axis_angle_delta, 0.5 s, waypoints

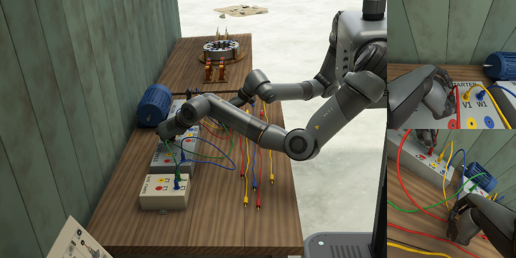R 515 -139 18, 4 1 -100, 99 -17 3, 0, tips 18 39 109, 24 51 110, 6 45 64, -14 43 56. L 714 26 81, 3 -64 -77, -97 -21 14, 5, tips 17 -31 108, 25 -62 109, 6 -44 75, -13 -40 66. Base. Camera 405 1353 814, 15 -87 -47, -99 -12 -10

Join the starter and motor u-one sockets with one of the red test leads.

right position: 0.0 0.0 0.0; gripper: 1.5; thumb: 0.0 -1.4 0.0; index: 0.2 1.7 -0.1; middle: 0.0 -0.1 1.0; ring: 0.0 -0.2 1.0
left position: 0.0 0.0 0.0; gripper: 0.5; thumb: 0.0 0.0 0.0; index: 0.0 0.0 0.0; middle: 0.0 0.0 0.0; ring: 0.0 0.0 0.0
base: 0.0 0.0 0.0
